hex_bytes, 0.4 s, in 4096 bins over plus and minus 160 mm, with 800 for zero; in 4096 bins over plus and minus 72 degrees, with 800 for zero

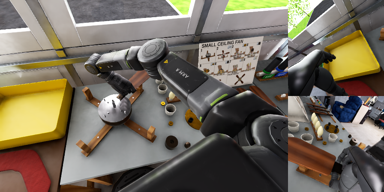R -81 538 451, 19 96 20, 84 -5 -54, 13, tips 17 27 107, 17 65 108, 6 44 63, -10 42 56, -22 42 51. L -521 325 160, 0 100 0, 47 0 -88, 96, tips 15 12 123, 21 -106 124, 4 -106 125, -13 -107 122, -28 -104 102. Base. Head -28 52. Camera 649, 0 79 61, 100 0 0

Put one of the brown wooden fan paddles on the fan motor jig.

7EA7FF8498037DD800FFF800800800800800800800800800800800800800800800800800800800800800000800800800800800800800800800800800800800800800800800800800800
